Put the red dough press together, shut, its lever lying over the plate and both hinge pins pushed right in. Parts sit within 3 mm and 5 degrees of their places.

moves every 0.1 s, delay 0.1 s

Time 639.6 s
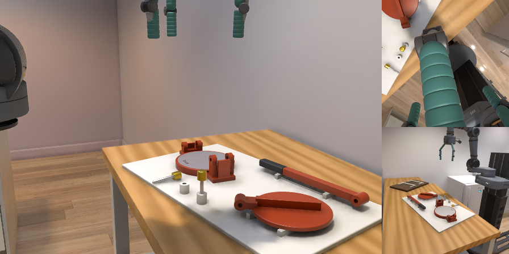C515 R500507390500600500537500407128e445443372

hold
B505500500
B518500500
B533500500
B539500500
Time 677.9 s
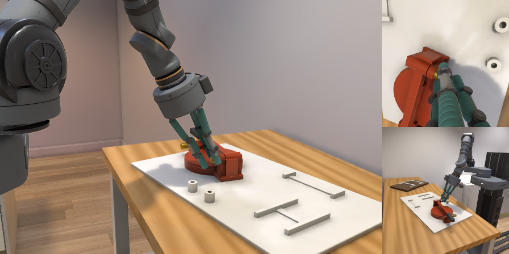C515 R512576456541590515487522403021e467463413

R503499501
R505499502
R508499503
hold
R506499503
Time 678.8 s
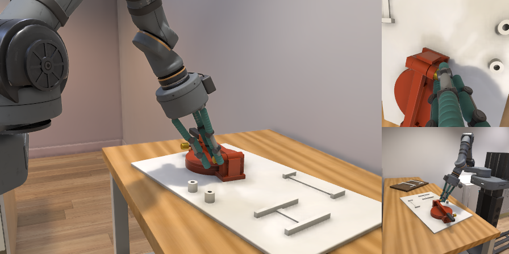C515 R514576457541590515487522403022e468463414

R500499500
hold
R500500500
R500498500500500500537
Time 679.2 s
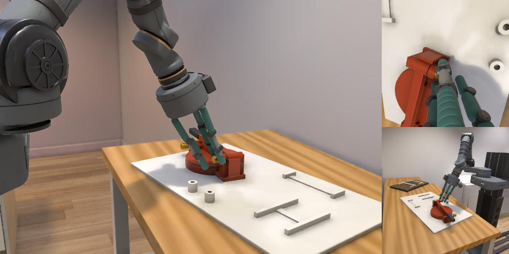C515 R514576457541590515487522403033e467463413

R498485499499500501500
R496471498498500503500
R491463496497501508500
R486463494495501512500
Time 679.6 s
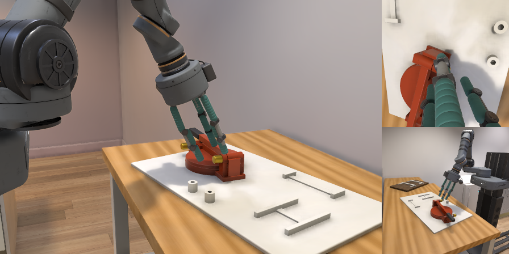C515 R512568456538591514486521403056e467457412

R484467494495500512500
R484473495496499511500
R489483497497500508500
hold
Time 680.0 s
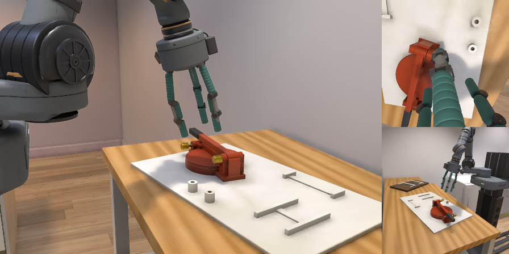C515 R506555453523597509483513402070e465448407

hold
hold
R499504515504495503540
R498508532507490506540
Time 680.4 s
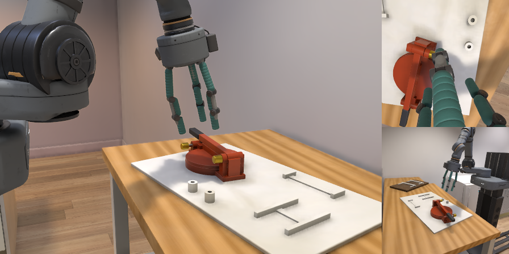C515 R506554454521597508484512402070e465448407

R499512544510487507540
R498514549512485508540
R497513549513485508500
R497512550514485507500
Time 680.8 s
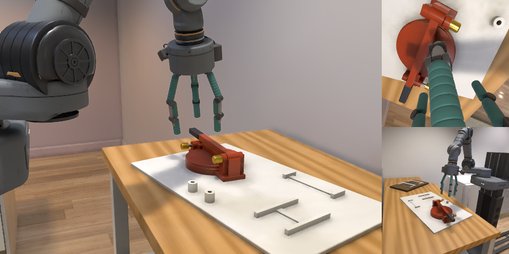C515 R505560473506597525501525403097e471453414

R497513550515485506500
R498513550515486506500
R498512550516486505500
R498512548516487504500
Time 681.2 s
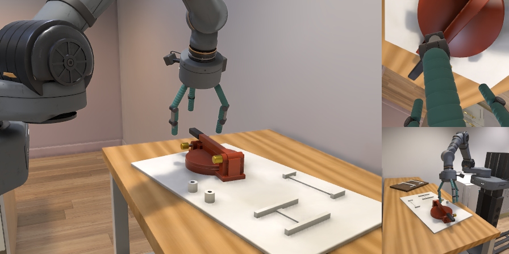C515 R503565494490590543518544412116e480463422

R498510540514490503500
R498507530511493503500
R499503516507496501500
hold
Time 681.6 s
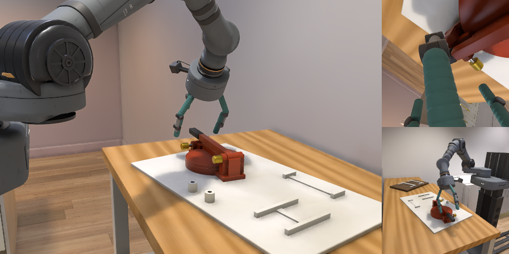C515 R503569509479581555527559424116e487476429

R500499500502500500500
hold
hold
R500512500
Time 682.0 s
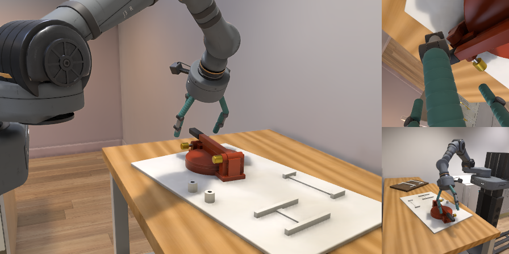C515 R503569510479579557527561425116e488478429

R499522500
R499523500
R500516500
R501508499
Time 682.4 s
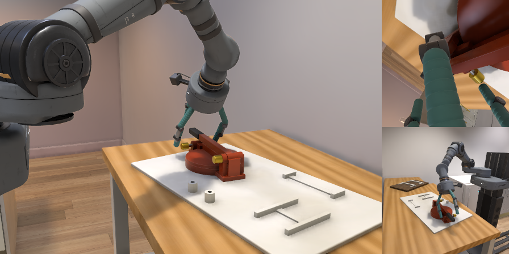C515 R502577510479579557527561425116e489482430

hold
hold
R499500500500500500489
hold
R500500500
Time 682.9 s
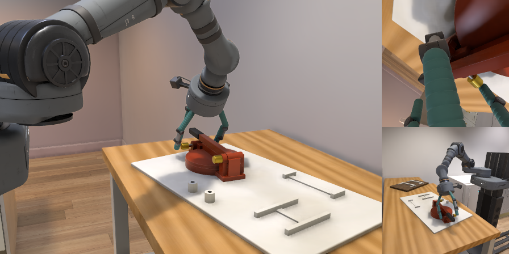C515 R502578509479579557527561425116e489483430

hold
R500500500500500500482
R501499500
R503499499500500500478
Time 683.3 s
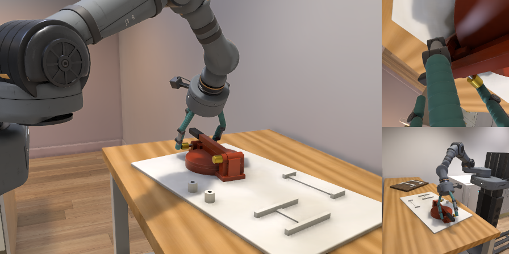C515 R502578509479579557527561425104e489483430

R503499499
R502499499500499500480
R500499499
R500499500
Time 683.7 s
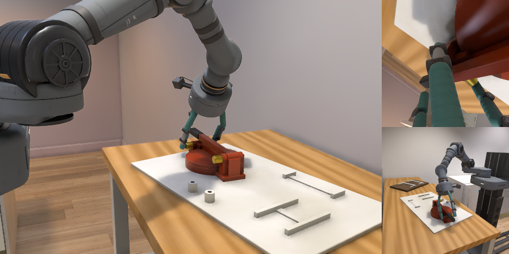C515 R504578509480580557527561425088e490483430

hold
hold
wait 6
R500499500500499500514
hold
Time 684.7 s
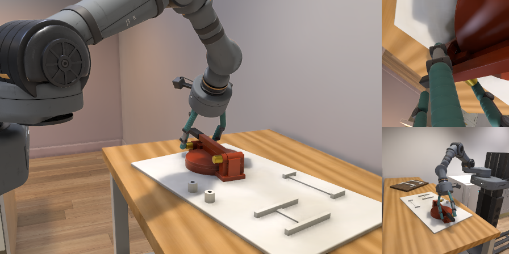C515 R504578509480580557527561425087e490484430

hold
hold
R500501499
hold
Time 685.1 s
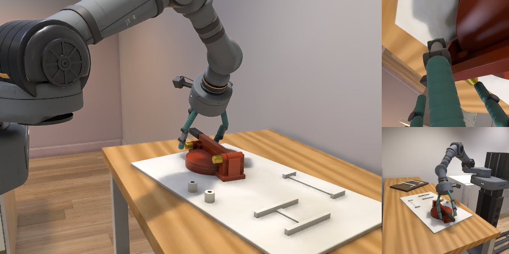C515 R504578509479580557528561425101e490483430

R500497499499500500500
R500482497498500500500
R501467494495500499500
R501459487489500496500
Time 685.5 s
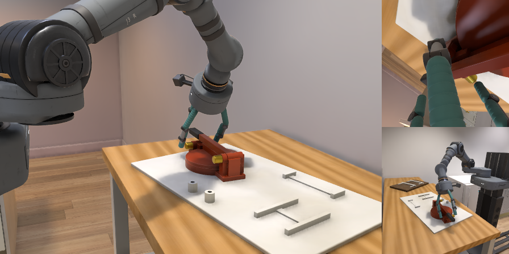C515 R505575508479580556528560425101e489481429

R502460481483500494500
R504465480483500494500
R504474483486500495500
R503486490491500497500
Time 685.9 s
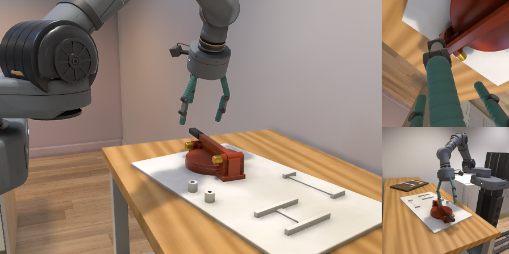C515 R505558501486591540531542415101e483466430

hold
hold
hold
hold
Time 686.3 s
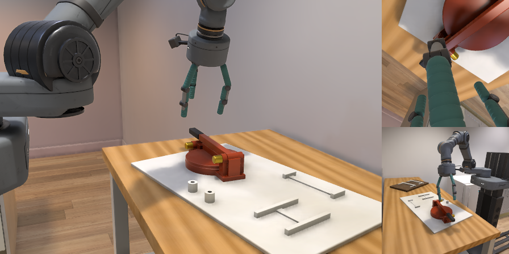C515 R506555499488594533532535412101e482464431

hold
R500500500
hold
hold
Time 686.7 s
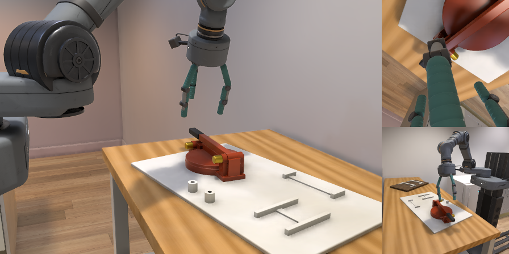C515 R506555499488594533532535412101e482464431

hold
hold
hold
hold
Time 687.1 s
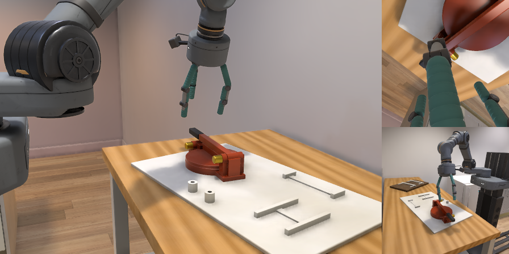C515 R506554499488594533532535412101e482464431

done
